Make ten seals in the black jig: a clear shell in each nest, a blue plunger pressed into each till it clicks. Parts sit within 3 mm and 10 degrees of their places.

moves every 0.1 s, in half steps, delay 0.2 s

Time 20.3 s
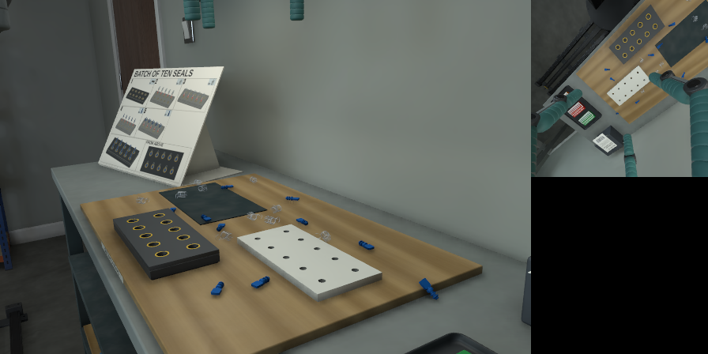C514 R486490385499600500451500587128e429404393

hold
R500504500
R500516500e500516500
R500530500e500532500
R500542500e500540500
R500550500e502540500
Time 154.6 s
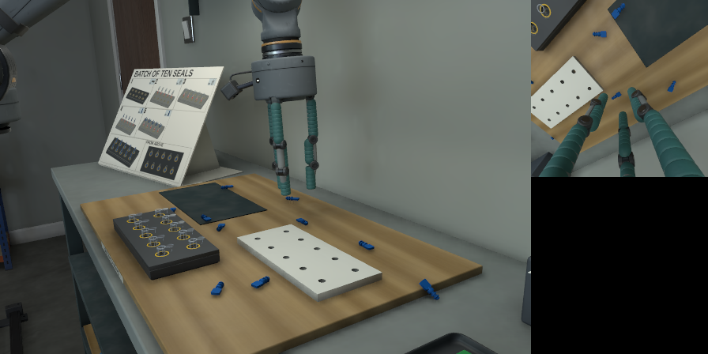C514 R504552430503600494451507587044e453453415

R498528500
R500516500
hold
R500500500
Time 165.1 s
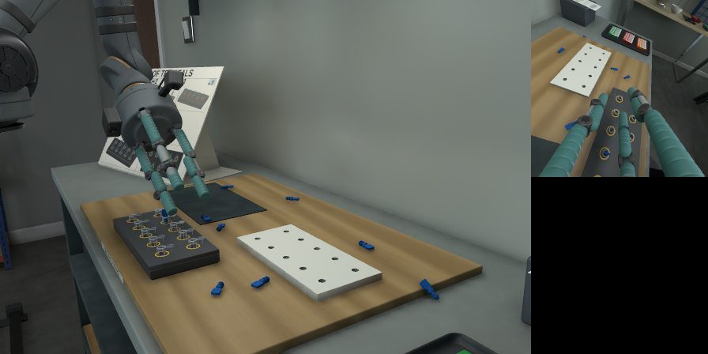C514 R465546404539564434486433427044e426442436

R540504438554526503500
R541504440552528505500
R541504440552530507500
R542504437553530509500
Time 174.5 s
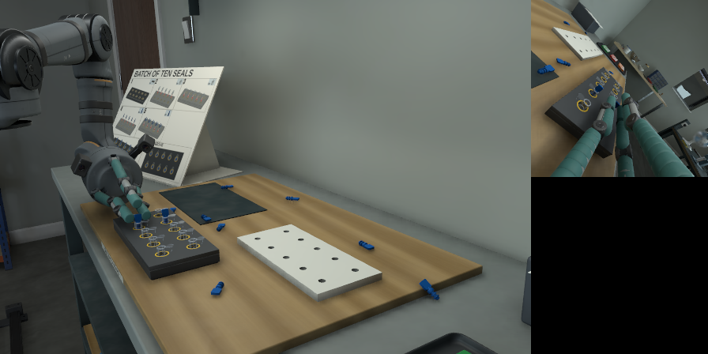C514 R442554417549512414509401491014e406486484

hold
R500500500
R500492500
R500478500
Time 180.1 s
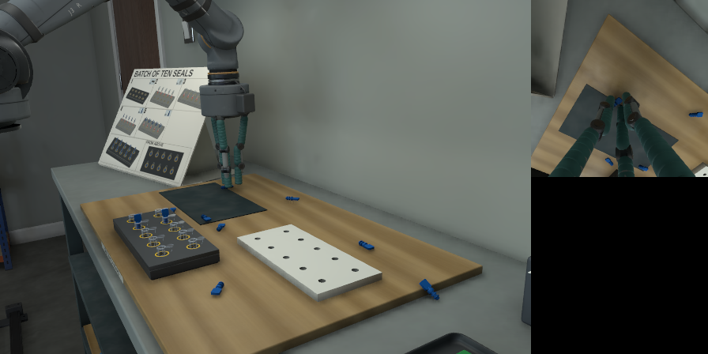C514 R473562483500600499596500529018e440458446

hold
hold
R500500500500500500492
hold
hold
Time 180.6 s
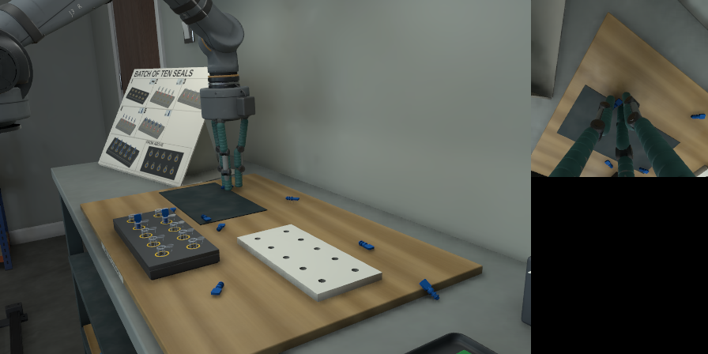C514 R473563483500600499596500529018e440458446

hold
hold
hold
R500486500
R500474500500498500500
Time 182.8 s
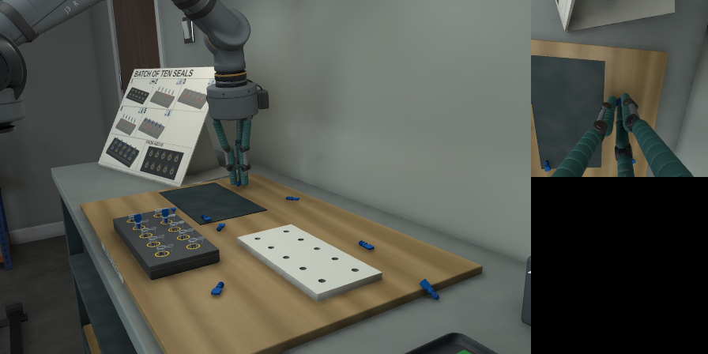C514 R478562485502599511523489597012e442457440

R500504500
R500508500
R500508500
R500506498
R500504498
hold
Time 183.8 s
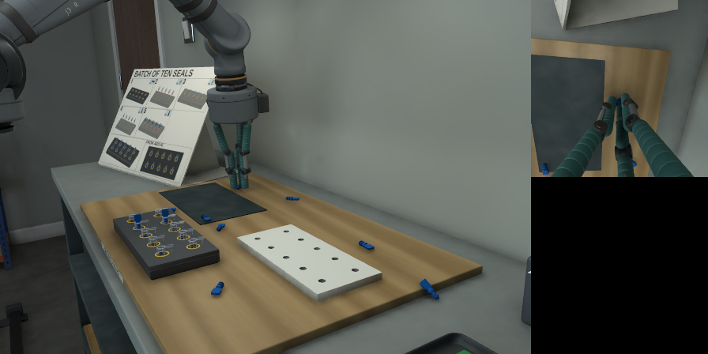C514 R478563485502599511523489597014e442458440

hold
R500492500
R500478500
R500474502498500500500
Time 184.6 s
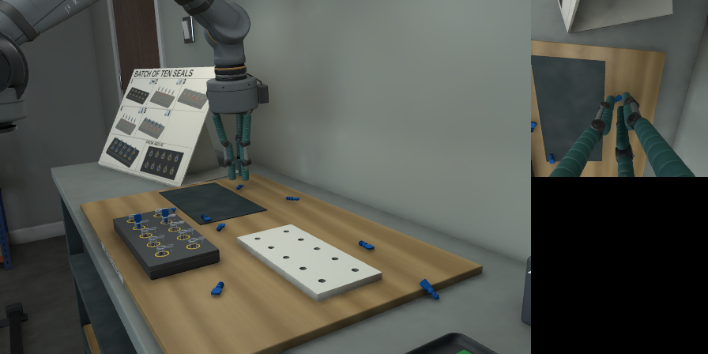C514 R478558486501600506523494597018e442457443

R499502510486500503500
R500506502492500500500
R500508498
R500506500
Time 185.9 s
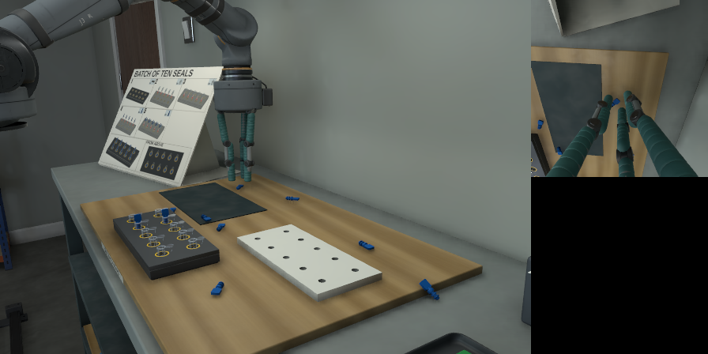C514 R479561488498600493527507596019e444464453

R500508500
R500508500
hold
R500502500
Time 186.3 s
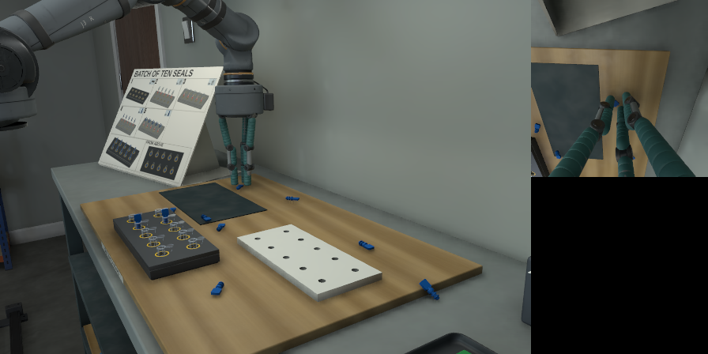C514 R479563488498600493528507596019e444465453

R500500500500500500492
hold
hold
hold
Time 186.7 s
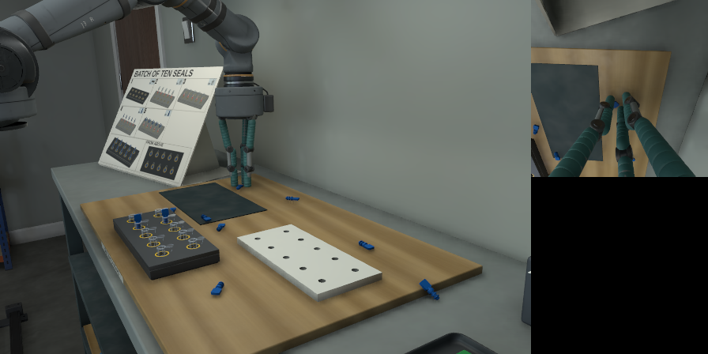C514 R479564488498600493528507596017e444465453

hold
hold
R500486500500500500507
R500472500
R498466500
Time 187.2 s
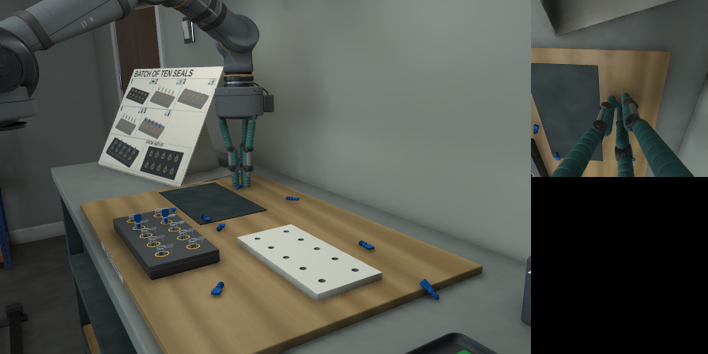C514 R479563488498600493528507596014e444464453

R498462498500496500490
R498456494496482500500
R495454488492466500500
R489468481488440499500
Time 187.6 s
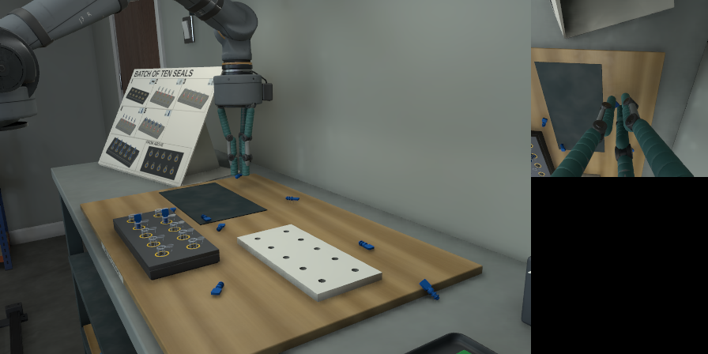C514 R479555488498600493525507597013e442460452

R480486473480416501504
R476494463470404502500e469490512
R471496456462402504500
R469496448456404509500
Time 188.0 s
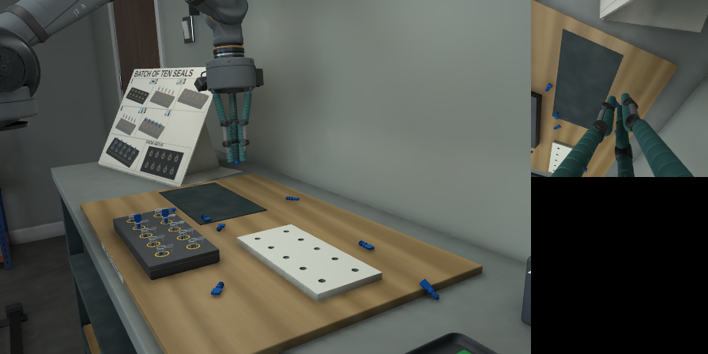C514 R476549483504598483474518595013e437456453

R465496444451406513500
R465496444445408517500
R465496444441412523500
R465496442438416530500
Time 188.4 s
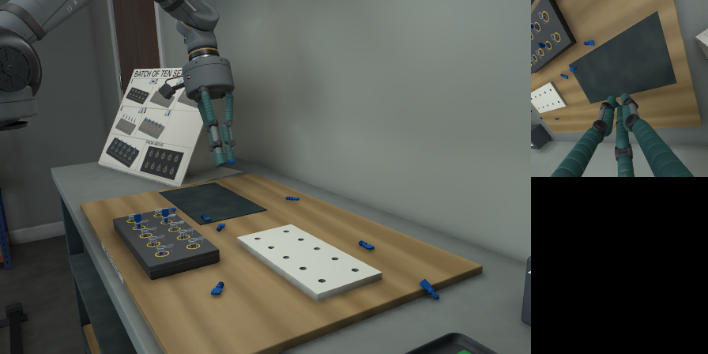C514 R469548471519590460418537544013e428453457

R465496442434422534500
R465496442430428540500
R465496442428432544500
R467498442427438548500
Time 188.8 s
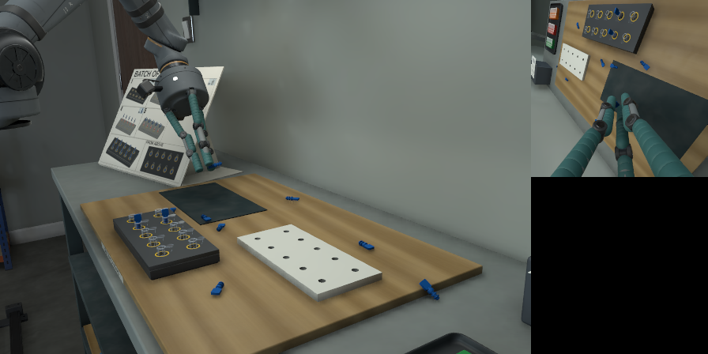C514 R462547459533571438406518471013e420454466

R465498442425444552500
R465498442421452557500
R467498442419458559500
R469498446422466565500
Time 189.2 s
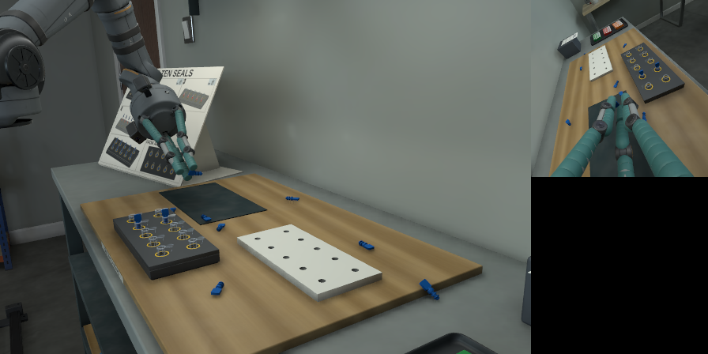C514 R454546446543546422434458438013e414462477

R473498453426472568490
R478498463434478568500
R484500473443484561500
R491510482463492544500
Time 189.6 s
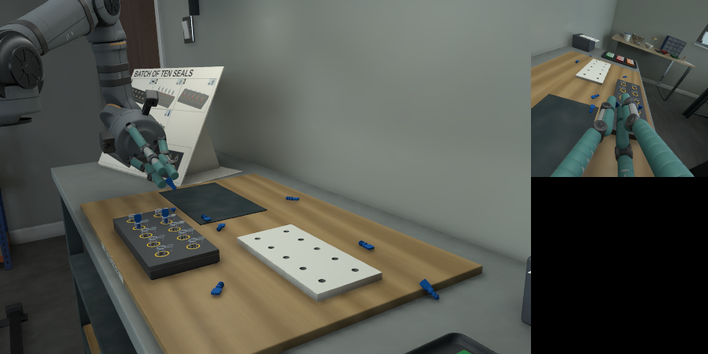C514 R448545435548519415481407468013e410474488

R495518490481496525504
R498520496493498510500
R498516500
R500510500
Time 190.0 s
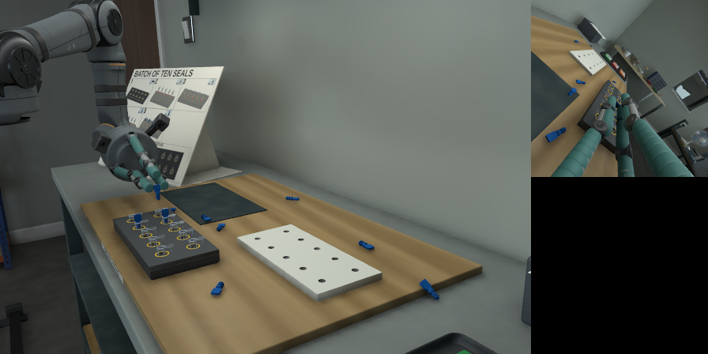C514 R447548432549512414510401493013e410481492

hold
hold
hold
hold
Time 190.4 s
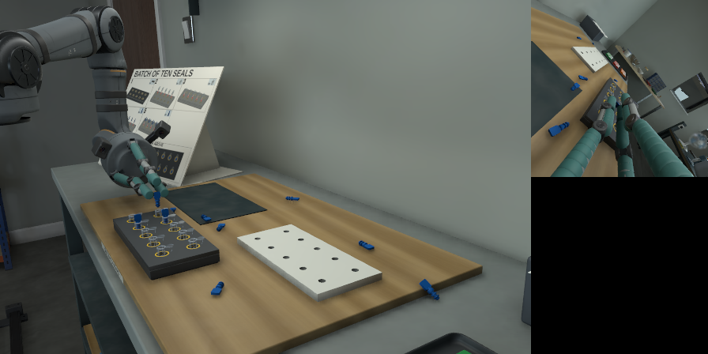C514 R447550431549512414511401493013e410482492

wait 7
R500504502
R500508502
R500510502e500510496
R500510500500500500490
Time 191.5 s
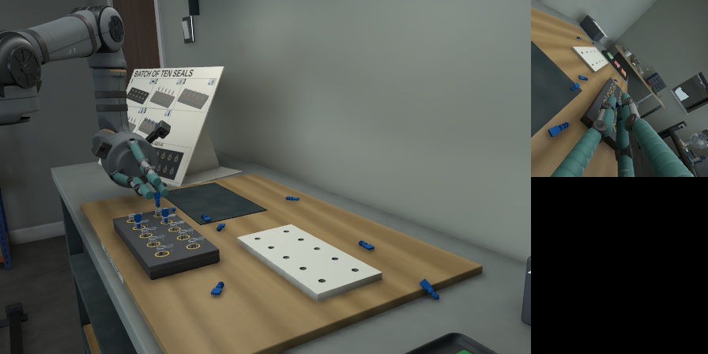C514 R447550432549512414510401493013e410483493

R500510498
R500512500
R500512502
R500510502
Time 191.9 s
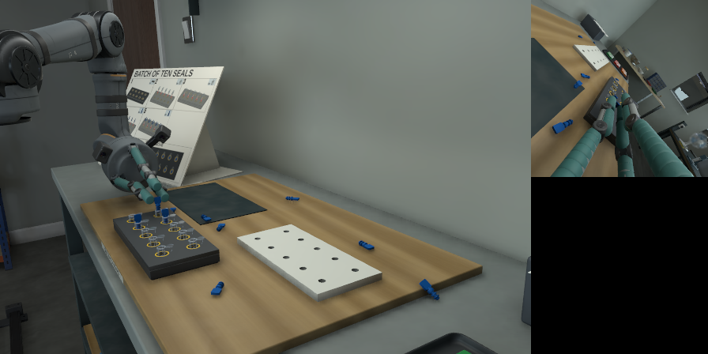C514 R447552432549511414510401493013e410485492

R500510500
R500512500
R502514502
R504518502
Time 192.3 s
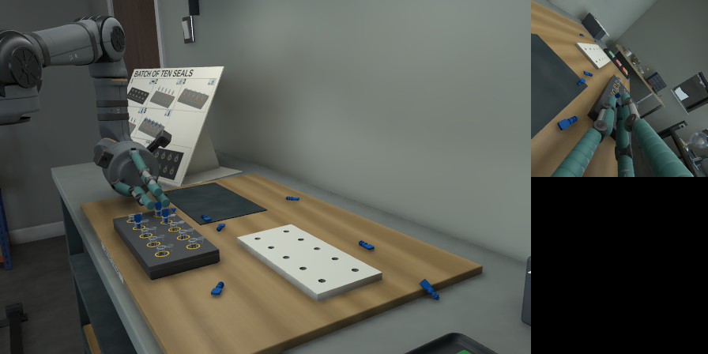C514 R446554432549510414510401493013e410488493

R504520502
R504516500504500506510
R502508500
R502502500
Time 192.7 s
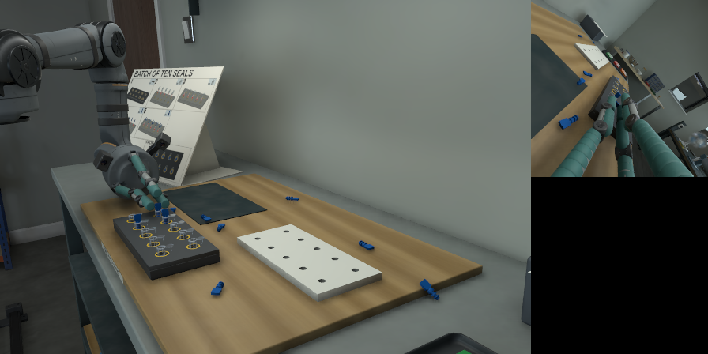C514 R446555432549508413508400495013e410489493

R500498498
hold
R498500498502500502490
hold
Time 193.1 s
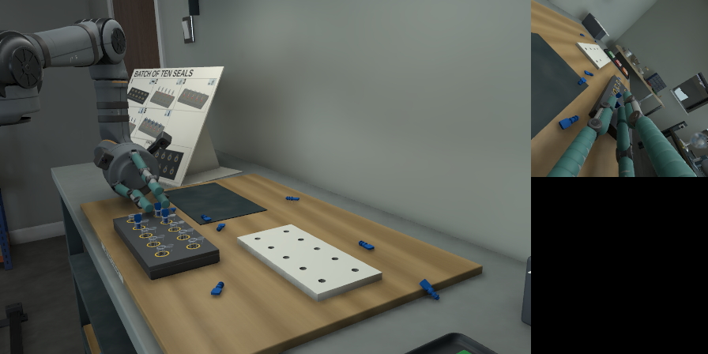C514 R447555432549511414510401493022e410487493

hold
R500500500
hold
hold
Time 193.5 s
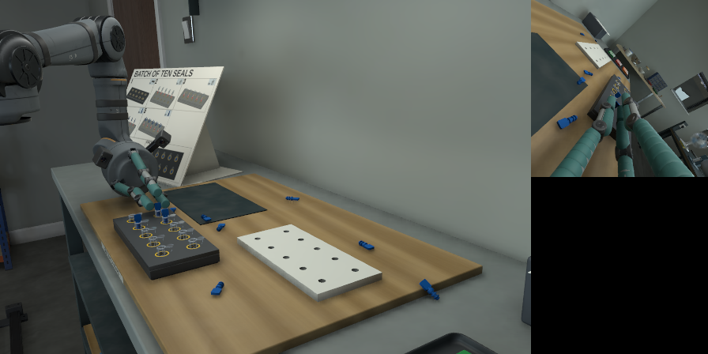C514 R446554432549512414511401493014e410487493

hold
R500502500500500500504
hold
hold
hold
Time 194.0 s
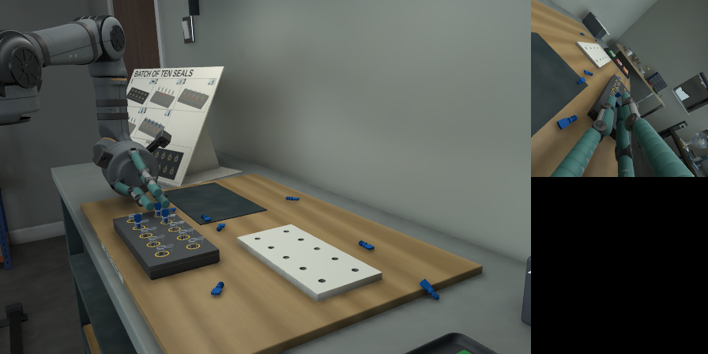C514 R446554432549512414511401493016e410487493

R500494500
R500480500
R500468500
R500462500500500498500
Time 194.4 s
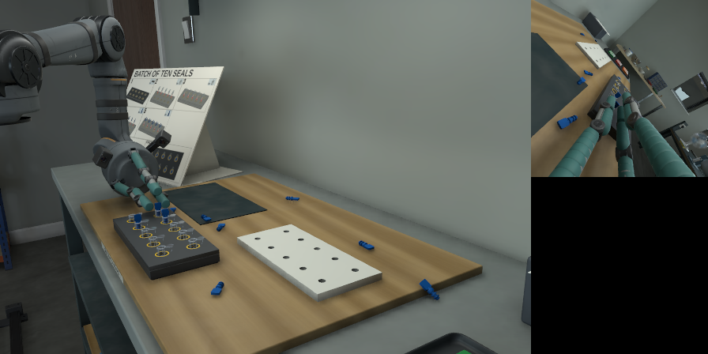C514 R446553432549512414511401493018e410485492

R502464500507502490526
R504468500521506475500
R508478498539512456500
R514492497557516439500
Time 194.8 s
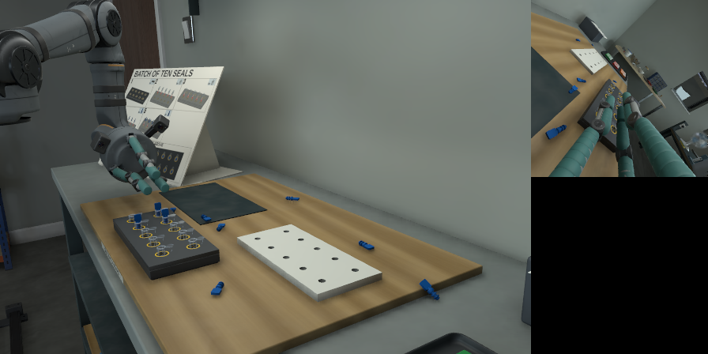C514 R447546432549514414505401487018e410475489

R518500497566524430500
R522502499574532432500e522432423
R528502498578538437500e526426404
R528502496579544441500
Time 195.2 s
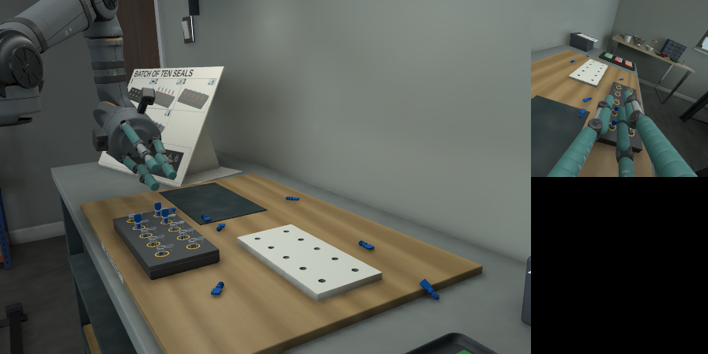C514 R450544431546530417459424449031e413462477

R528504496577552443500
R528504498575558448500
R530504496573564452500
R530504494570570458500
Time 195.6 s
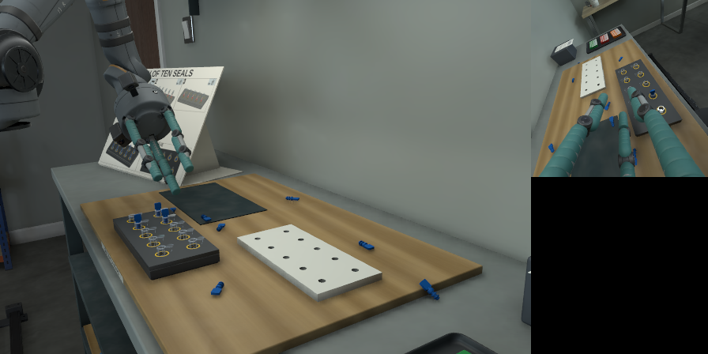C514 R456545431538559429417488445044e419448454

R530504496566576464500
R530504496564580468500
R530504496560584472500
R530504494557590481500
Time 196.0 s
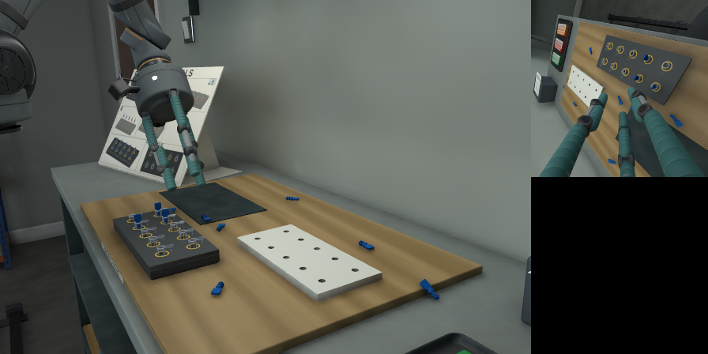C514 R462546430526582448405532502044e423440433

R530504494553592487500
R530506494548596491500
R526506496542598496500
R522506497534598498500e527508450
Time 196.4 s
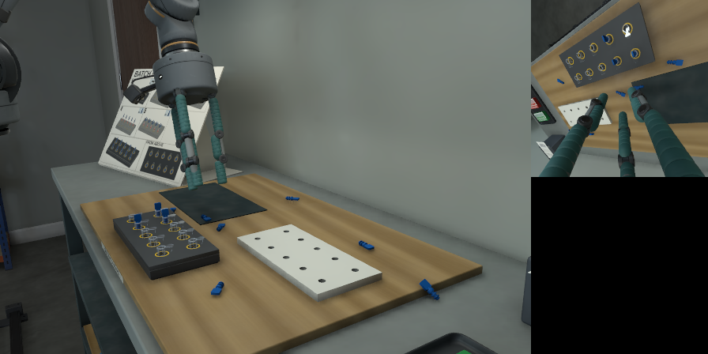C514 R469547429511596473438528573044e428437417

R516512497524588499500
R510524497516568501500
R506534500510544501500
R502540502504518500500
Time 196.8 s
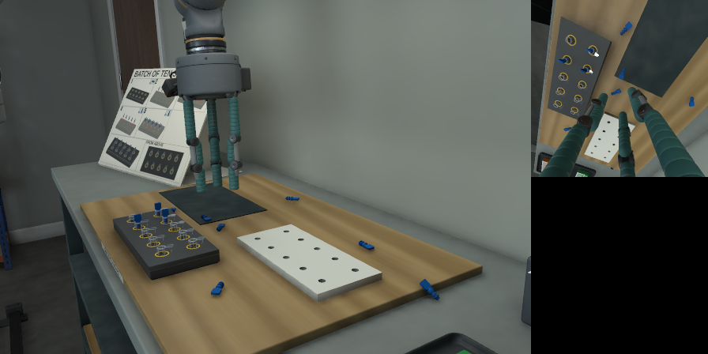C514 R473549428500600491502509600044e434440410

R500538500
R498532500500500500500
R498520500
R500510500
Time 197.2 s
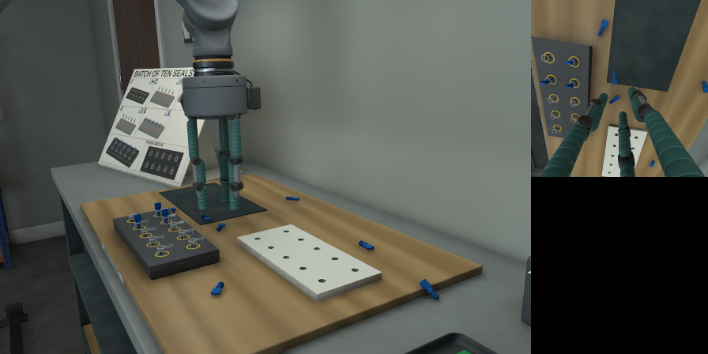C514 R473557429499600494516506599044e438443411

R500502500
hold
hold
R500502500500500500475
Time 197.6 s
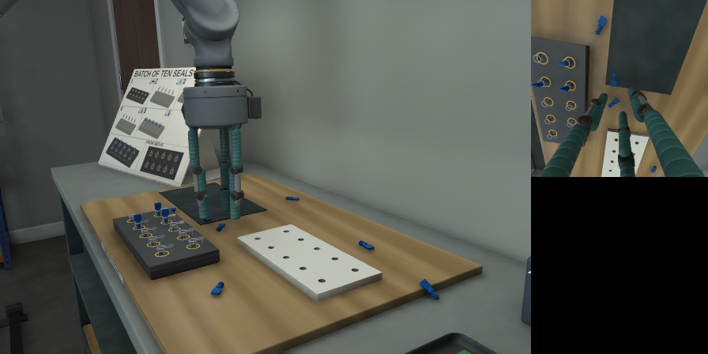C514 R473559429499600494516506599044e439443411

R500506498
R502510498
R502512498
R500512500
R500510500
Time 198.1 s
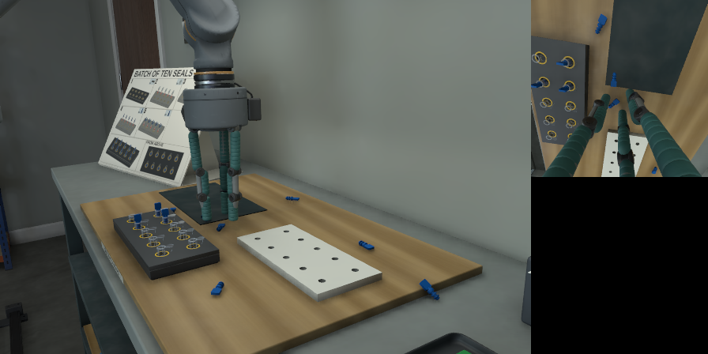C514 R474561428499600494516506599027e440444411

R500508500
R500506500
R500504500
hold
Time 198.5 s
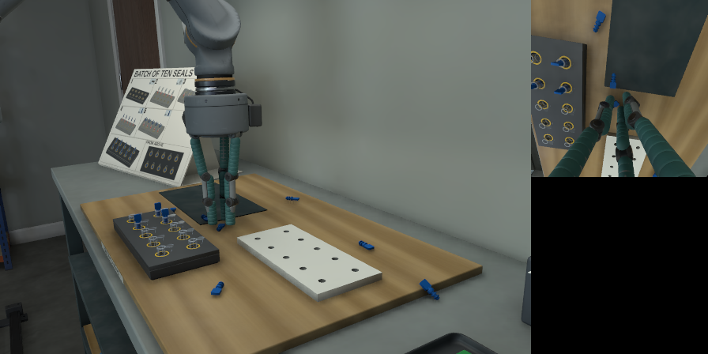C514 R474563428499600494516506598019e440445412

hold
R500500500500500502491
hold
hold
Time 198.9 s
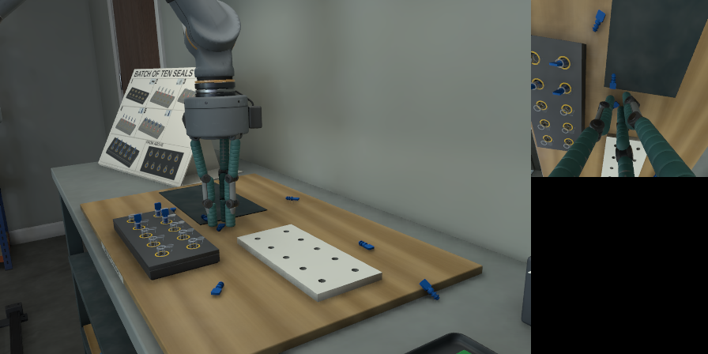C514 R473563428498600494516506599018e441446412

hold
hold
hold
R500486500500500500507
R500472500
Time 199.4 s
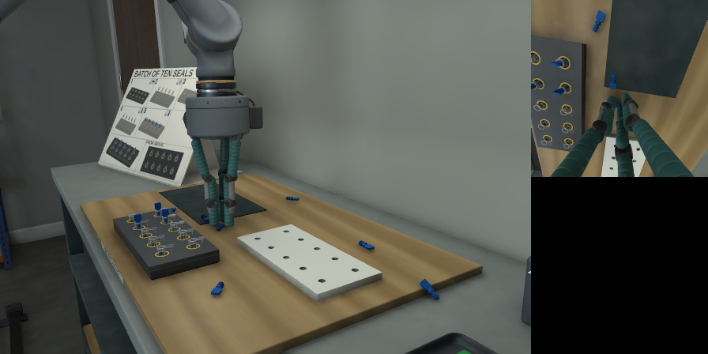C514 R474563428498600494516506599014e441446412

R500466500
R498464500498498500490
R494458498496484500500
R486456499494468498500
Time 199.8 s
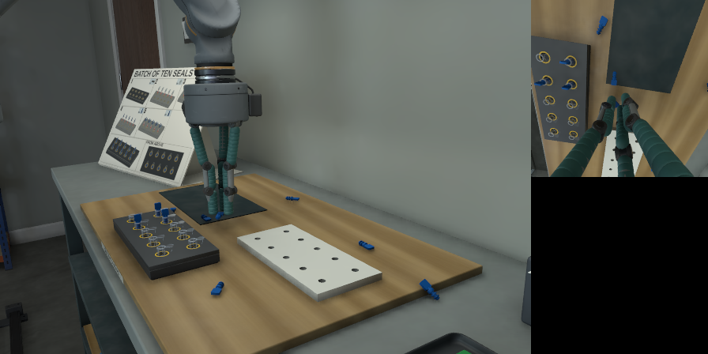C514 R473556428498600494515506599014e437442410

R474470498488442499500
R464486498480420501504
R454494499470408504500
R448496499462404504500
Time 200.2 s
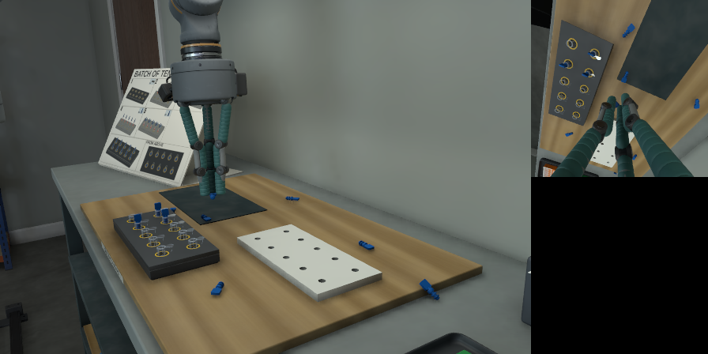C514 R468549428504599486474515595013e430437411

R444496499456406507500
R444494499451410511500
R446496497445412517500
R446498497441416523500
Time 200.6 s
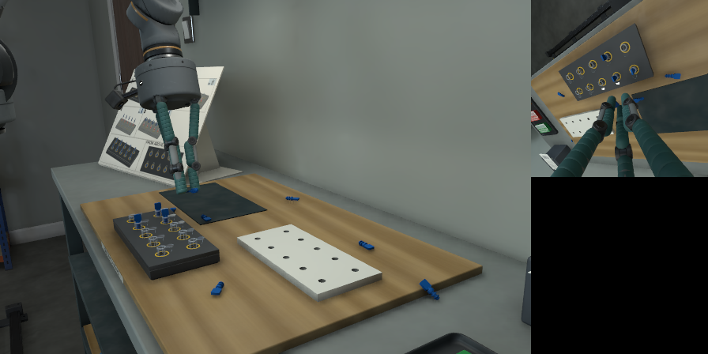C514 R457548427518591463419535547013e421436423

R444496497438420528500
R446496497436424532500e462534602
R450496497434430538500
R456498497430436544500
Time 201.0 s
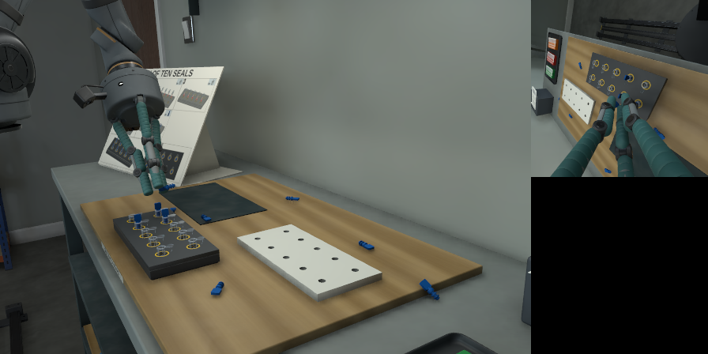C514 R445547426532573440406521475013e414441444

R466498500429442548500
R476498501427448550500
R486498499425454554500
R496498500425460558500
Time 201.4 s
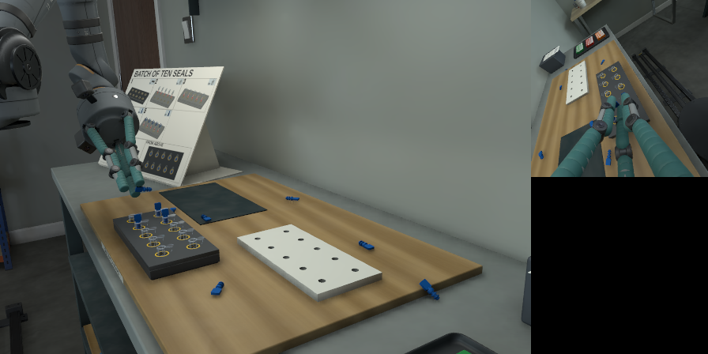C514 R438546426542548423429464439013e405453469

R500498500426466562500
R500498500428472564500
R498498500436478564500
R500500500447484559500
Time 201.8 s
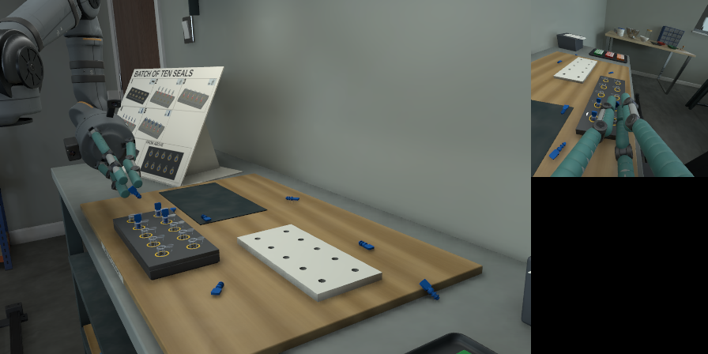C514 R437545426547521415473411463013e402471487

R500510500466490542500
R500518500483494523500
R500518500493498510500
R500514500
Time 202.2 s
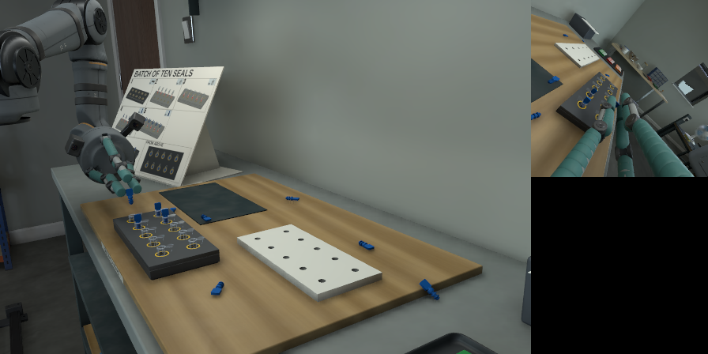C514 R437547426549512414506401490013e401480493

R500510500
hold
hold
hold
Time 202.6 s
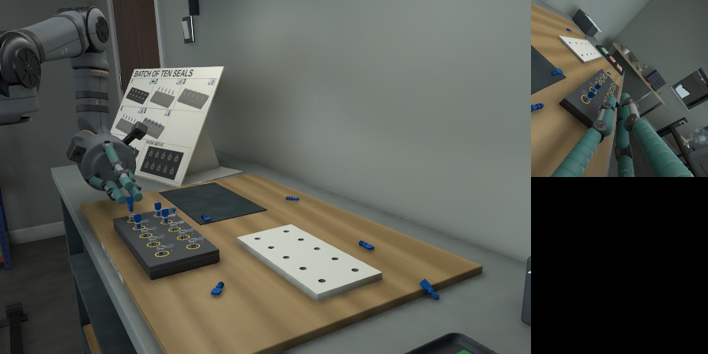C514 R437549426549512414507401491013e401482494

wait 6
R500504500
R502508500500500498500
R502510500
R500512500500500500490
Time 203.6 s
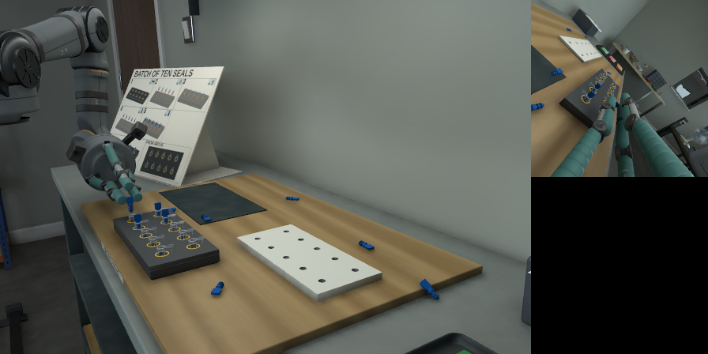C514 R437550426549512414507401491013e402483494

R500512500
R500510500
R500510500
R500512500
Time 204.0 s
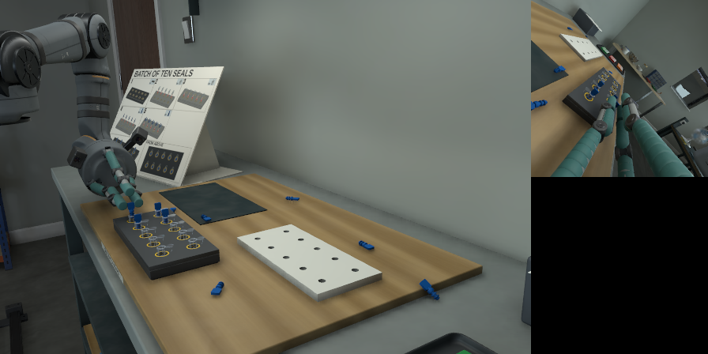C514 R437552426549511414507401491013e402485495

R500512502
R500512502
R502516502
R504520502
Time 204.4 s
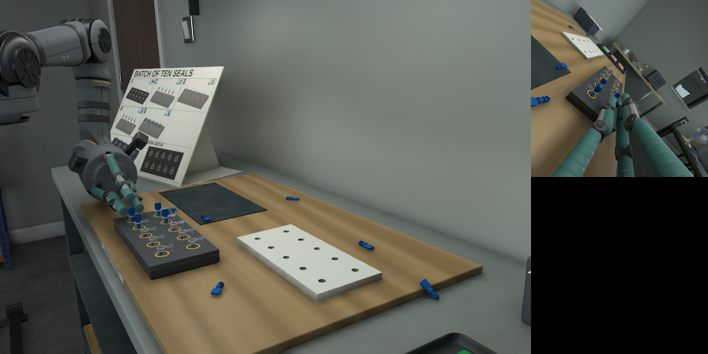C514 R437554426549510413506401492013e402488495

hold
R504518502506500506510
R504510500
R502502500
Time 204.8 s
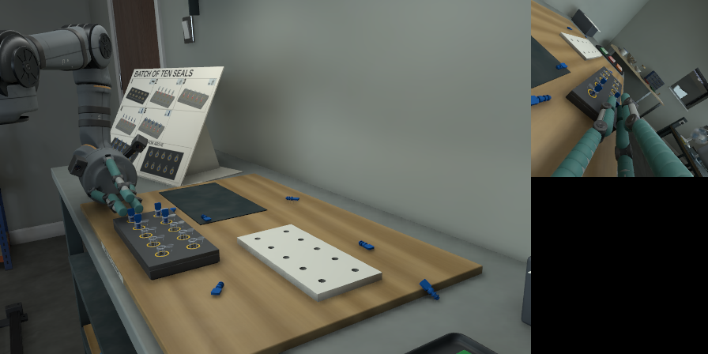C514 R437555426549508413504400493013e402490496

R500498498504500504500
hold
R500500498500500502490
hold
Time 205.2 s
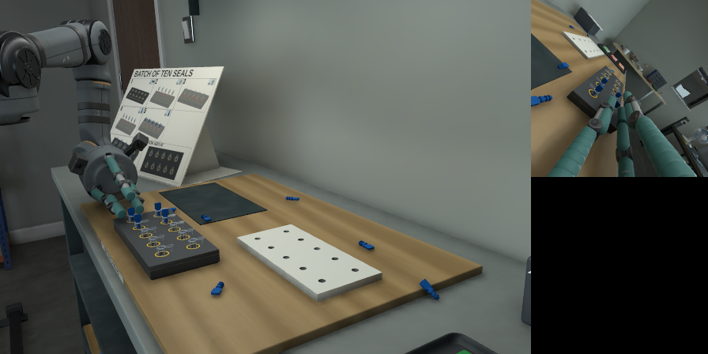C514 R437555426549511414506401491022e402487495

hold
hold
hold
R498500500502500500504
